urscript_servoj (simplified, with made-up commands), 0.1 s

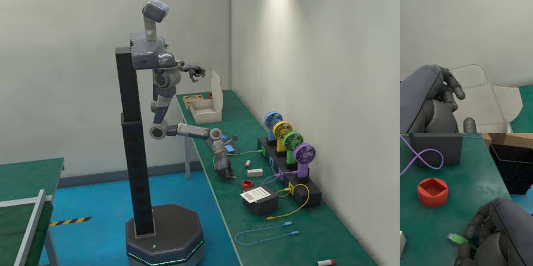R joints 45 -11 -28 89 -50 -66 121, 355 -392 2, 40 -18 -90, -41 -91 0, 2, tips 19 35 107, 19 58 108, 6 45 62, -10 43 56, -22 42 51. L joints 10 -3 51 137 48 -89 -15, 351 349 305, 44 -16 -88, -87 -34 -36, 17, tips 17 -25 106, 17 -70 108, 6 -44 74, -10 -41 66, -21 -39 60. Torso joints 693. Base. Camera -95 -1991 1051, 16 89 -43, 98 -20 -4
right: servoj([0.7806, -0.2006, -0.4907, 1.5447, -0.8764, -1.1561, 2.1141])
right: rq_move(251)
right: set_thumb([0.019, 0.035, 0.107])
right: set_index([0.019, 0.058, 0.108])
right: set_middle([0.006, 0.045, 0.062])
right: set_ring([-0.010, 0.043, 0.056])
right: set_little([-0.022, 0.042, 0.051])
left: servoj([0.1793, -0.0461, 0.8924, 2.3963, 0.8388, -1.5617, -0.2633])
left: rq_move(210)
left: set_thumb([0.017, -0.025, 0.106])
left: set_index([0.017, -0.070, 0.108])
left: set_middle([0.006, -0.044, 0.074])
left: set_ring([-0.010, -0.041, 0.066])
left: set_little([-0.021, -0.039, 0.060])
set_torso([0.693])
set_base([0.000, 0.000, 0.0000])

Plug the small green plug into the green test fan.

right: servoj([0.7804, -0.1987, -0.4911, 1.5421, -0.8749, -1.1563, 2.1144])
right: rq_move(255)
right: set_thumb([0.019, 0.041, 0.104])
right: set_index([0.019, 0.053, 0.105])
right: set_ring([-0.010, 0.043, 0.055])
left: set_ring([-0.010, -0.040, 0.066])
set_base([0.000, 0.000, -0.0001])
